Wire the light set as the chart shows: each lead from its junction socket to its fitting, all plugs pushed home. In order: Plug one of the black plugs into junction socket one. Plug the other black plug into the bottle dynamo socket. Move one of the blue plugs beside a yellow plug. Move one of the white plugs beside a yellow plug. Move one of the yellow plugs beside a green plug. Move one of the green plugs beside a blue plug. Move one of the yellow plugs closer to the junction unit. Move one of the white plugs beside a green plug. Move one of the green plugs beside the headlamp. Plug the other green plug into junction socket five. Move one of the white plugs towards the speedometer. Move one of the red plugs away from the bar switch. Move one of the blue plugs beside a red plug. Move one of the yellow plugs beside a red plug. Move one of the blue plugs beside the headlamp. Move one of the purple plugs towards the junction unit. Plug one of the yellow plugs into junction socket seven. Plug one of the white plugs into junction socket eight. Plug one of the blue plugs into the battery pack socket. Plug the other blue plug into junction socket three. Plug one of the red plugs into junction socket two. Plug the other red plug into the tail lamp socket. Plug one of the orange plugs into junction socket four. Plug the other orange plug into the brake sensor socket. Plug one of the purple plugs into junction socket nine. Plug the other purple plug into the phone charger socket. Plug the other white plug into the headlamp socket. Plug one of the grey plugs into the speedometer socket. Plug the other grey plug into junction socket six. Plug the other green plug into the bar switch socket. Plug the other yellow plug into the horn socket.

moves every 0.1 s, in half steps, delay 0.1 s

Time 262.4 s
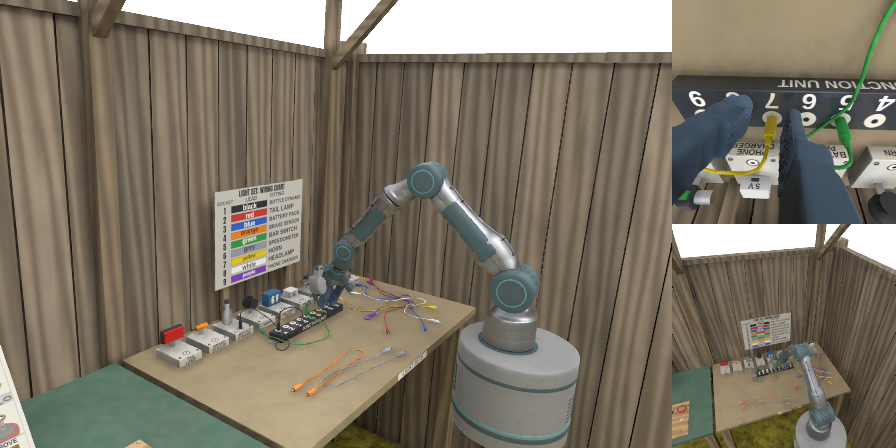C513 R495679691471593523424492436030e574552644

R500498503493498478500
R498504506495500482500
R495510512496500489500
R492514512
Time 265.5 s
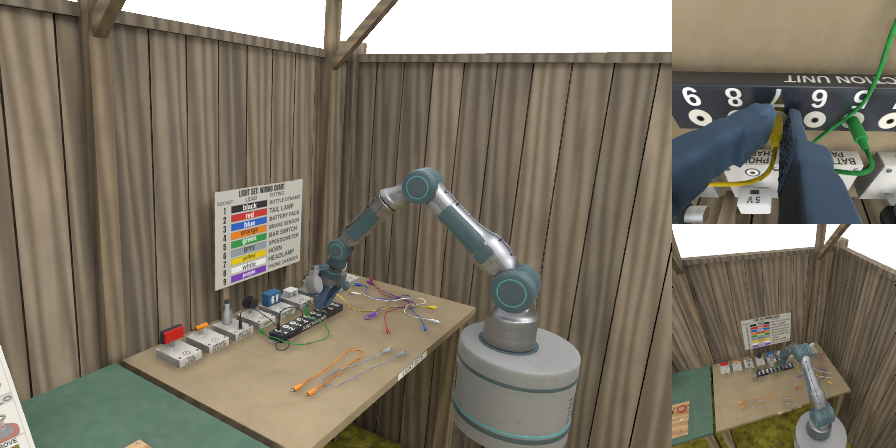C513 R492683695474595518424491435010e570558648

R510540495
R511542494
R511548494
R512550492
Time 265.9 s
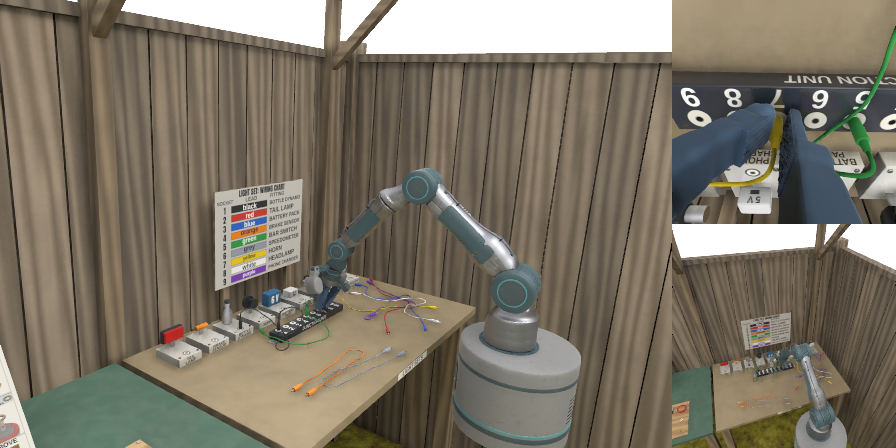C513 R492683695473595519424491436010e570558648

R500498500500500500500
hold
hold
hold
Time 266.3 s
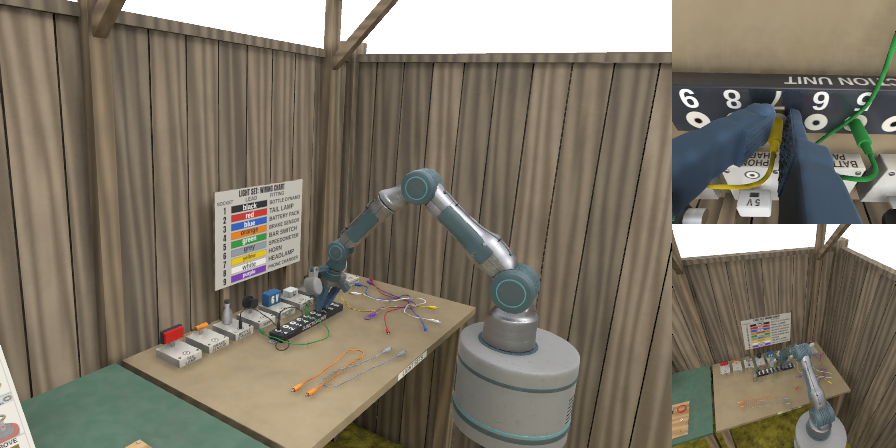C513 R492684695474595518424492436010e570558648

hold
hold
R501498499501500501510
hold
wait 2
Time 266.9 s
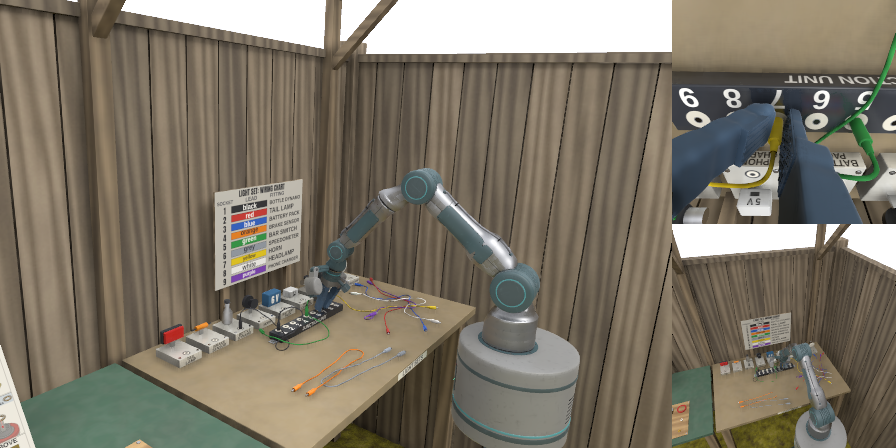C513 R492684695473595518424491436013e570558648

hold
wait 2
R503498497
R504496493
R508484491500498500500
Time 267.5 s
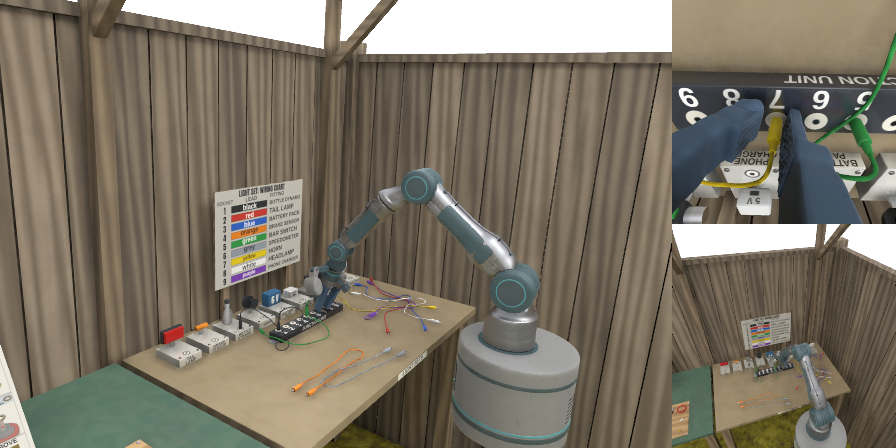C513 R492684695473594519424491436020e570558648

R514466488501496501500
R525444490503490503500
R535426492506484503500
R548418502507478504500
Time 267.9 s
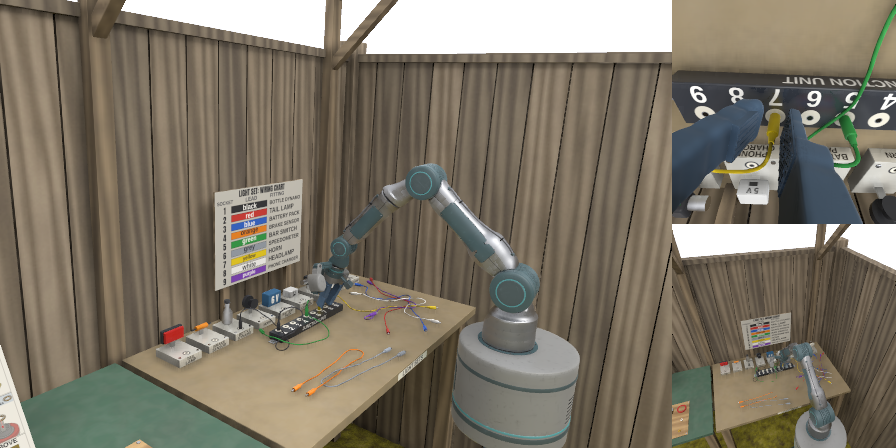C513 R495678693472594519427491433020e574552645

R559420513507474504514
R566424524507474505500
R571426528507474505500
R572426532509474506500
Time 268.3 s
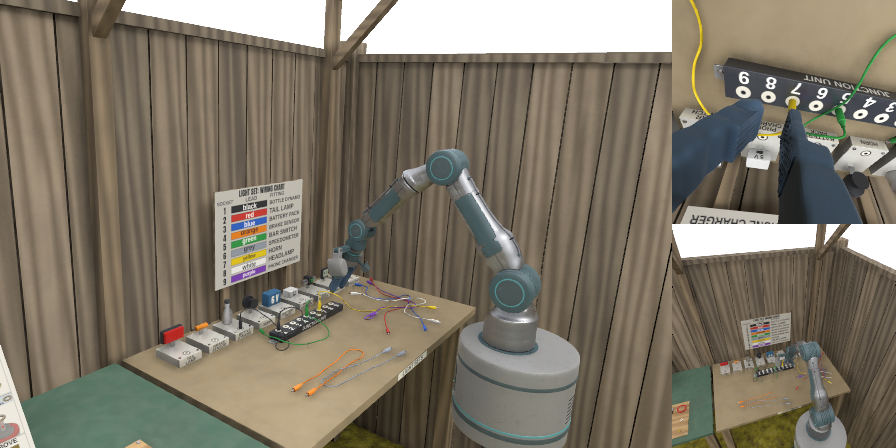C513 R506661695465592518440493420025e589540642

R574426533510474505500
R574428531509474504500
R572428530508474502500
R567432530508474503500
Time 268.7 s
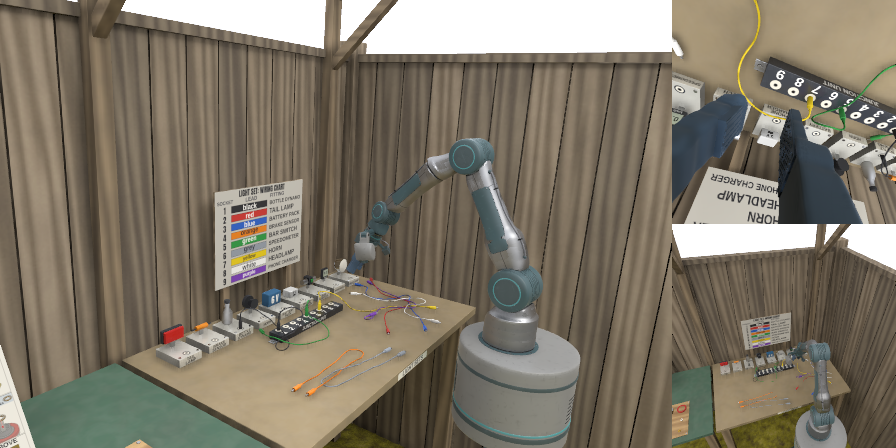C513 R521646702457589517456496410034e605532639

R563436526506476504500
R550452520505482502500
R533468512504488501500
R516484506
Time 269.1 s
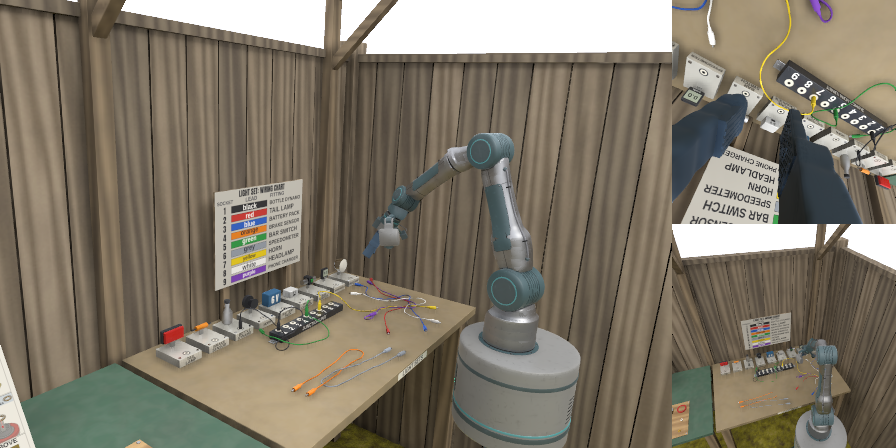C513 R534633708452587513472499404034e616527636

hold
hold
hold
hold
hold
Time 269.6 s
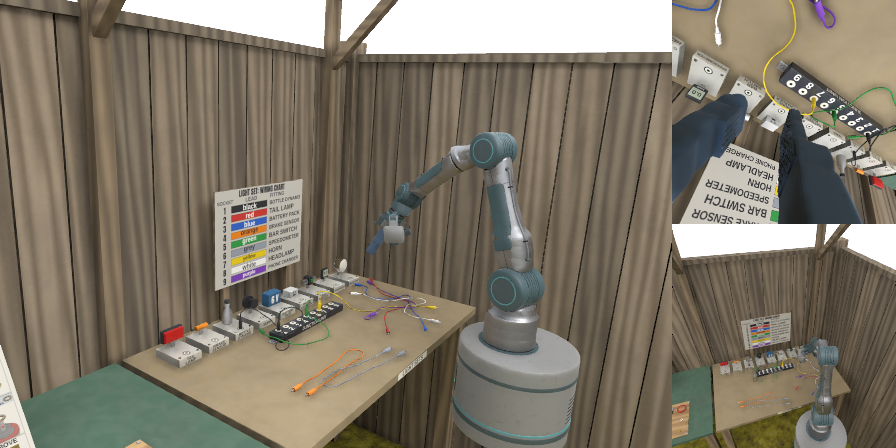C513 R536631709452587513474500403034e618527635

R501496496
hold
R501498496
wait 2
R511506495498500494500
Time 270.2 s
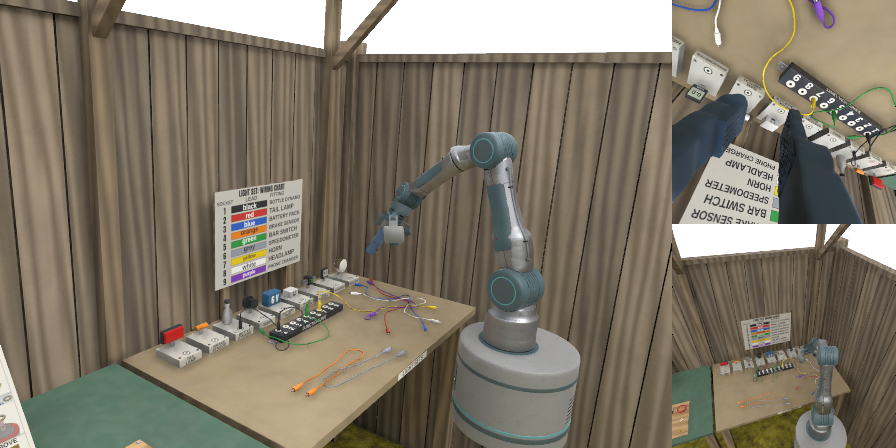C513 R536631708452587513474500403034e618527635

R523516492494500485500
R534526489490500476500
R542532487486500471500
R546534486486500469500
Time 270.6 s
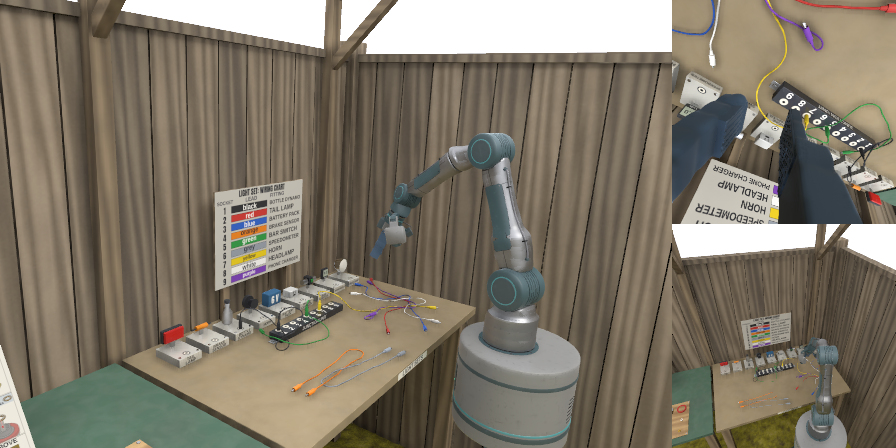C513 R541636707463593508474498403034e616528637

R547536484485500467500
R548536484485502465500
R548536484485502465500
R548534486485500465500
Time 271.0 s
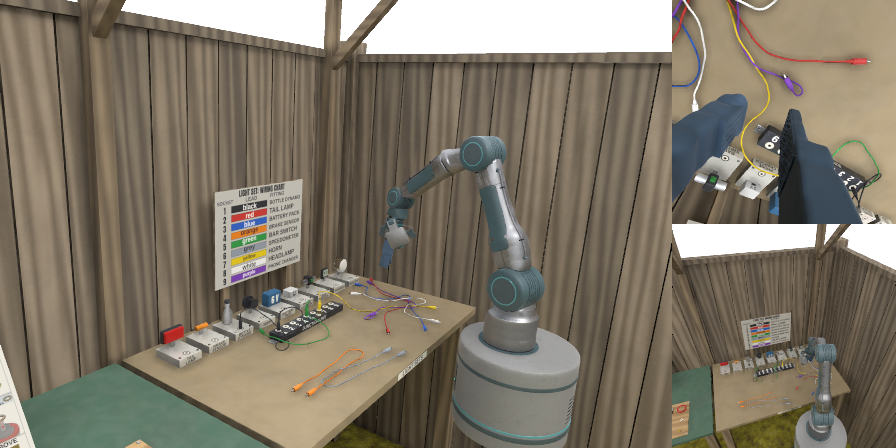C513 R551644704486599497472494404034e612530642

R550534486485500464500
R550534484486500466500
R550534485486500466500
R548532486486502464500
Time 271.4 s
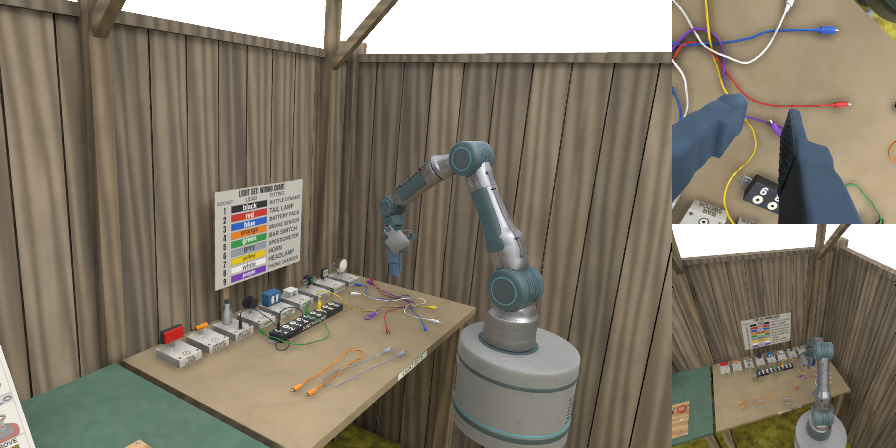C513 R561651701511598487470490405034e606535648

R548532484485502464500
R548532485486500466500
R550532484486500466500
R548530483485500466500
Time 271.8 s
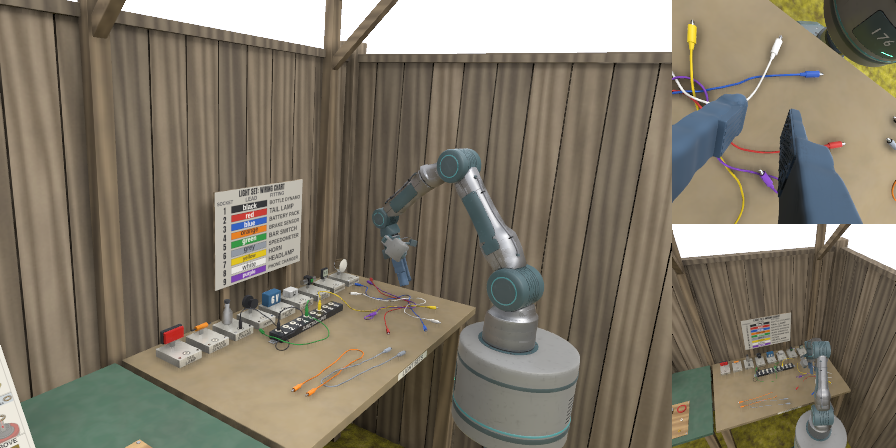C513 R572659699535591476467488406034e599542656

R547530485484500465500
R545530485486500465500
R546530485487500466500
R548530483485500466500
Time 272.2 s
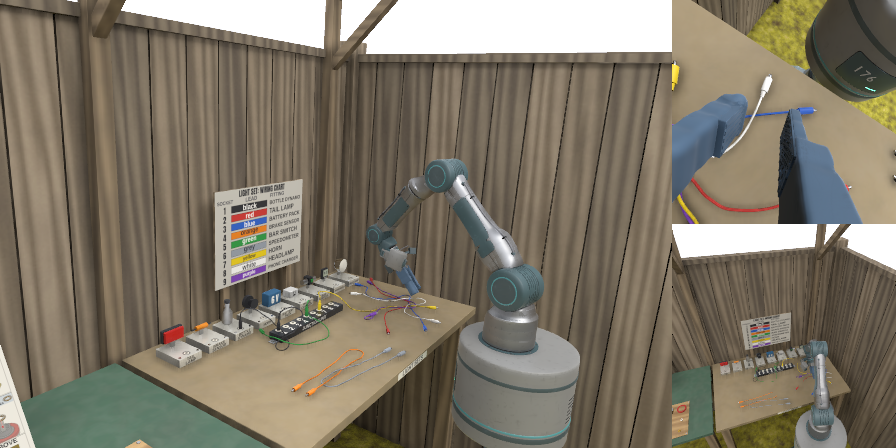C513 R581666696556576466463487408034e591551664

R547530485486502466500
R545530487486502466500
R540532487487500466500
R530532489487500468500
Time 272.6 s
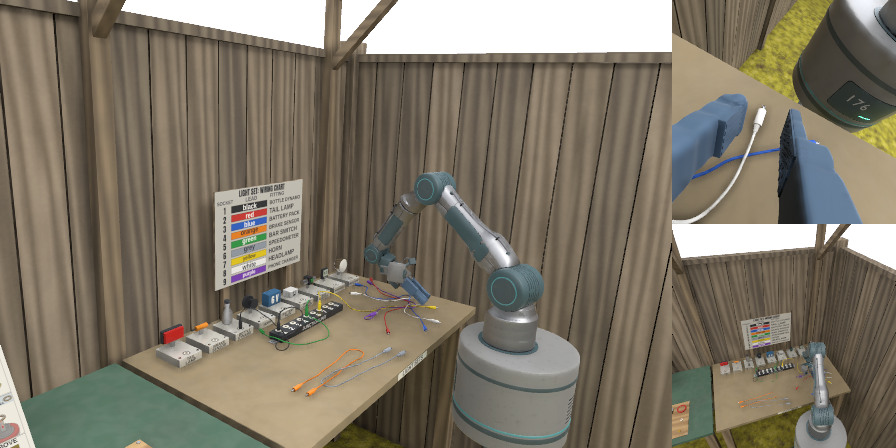C513 R591673694572556458459486410034e585563672

R521532491488500470500
R511524494490500478500
R505516496494500487500
R502506497
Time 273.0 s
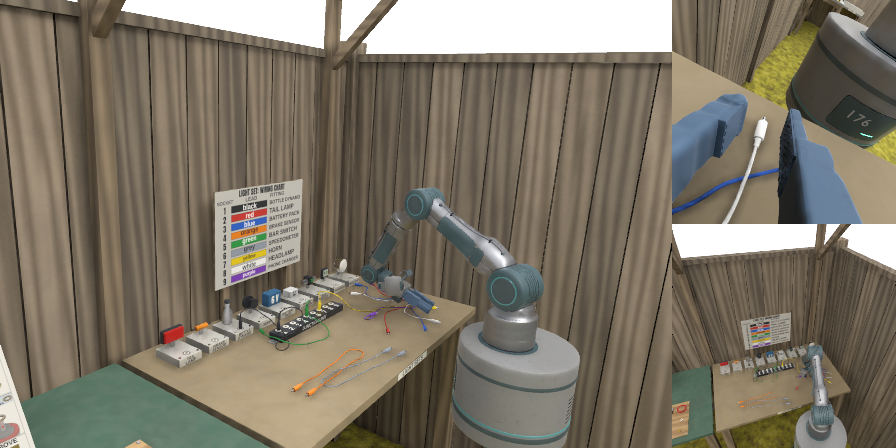C513 R594679693581537454456487411034e579577678

hold
R500498497500500500500
hold
hold
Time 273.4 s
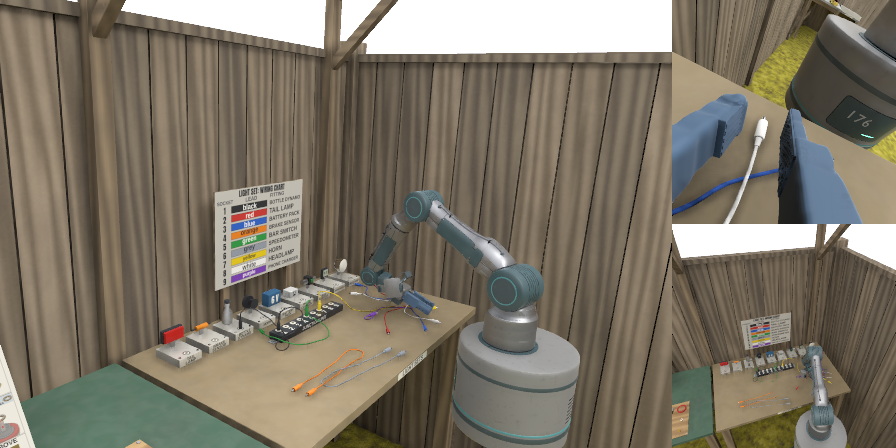C513 R594680692581536454456487411034e578580679

hold
hold
R514504496500500500481
R525512495500502500500
R529520496
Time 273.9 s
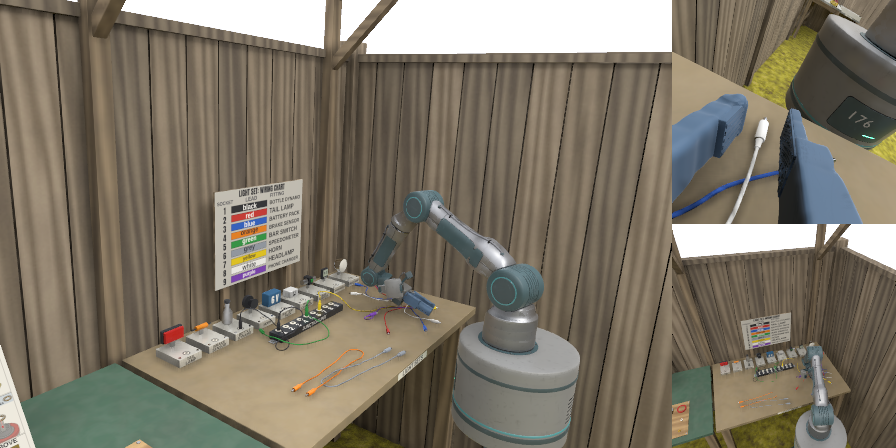C513 R596681692581536454456487411028e578580679

R525524495500502500500
R515524494
R507522495
R502516494
